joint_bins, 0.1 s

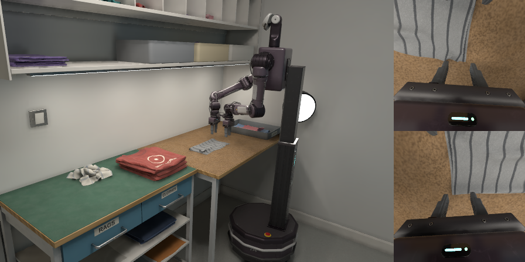R joints 50 11 -79 57 -67 -33 -49, 465 -40 877, 0 -1 -100, 9 100 -1, 47. L joints -1 -2 -45 84 20 -84 20, 345 -29 877, 0 0 -100, -9 -100 0, 47. Torso joints 942. Base. Camera -380 2009 1517, 42 -86 -28, -89 -45 3

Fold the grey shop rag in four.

128 128 128 128 128 128 129 108 128 128 128 129 128 128 128 108 128 128 128 128
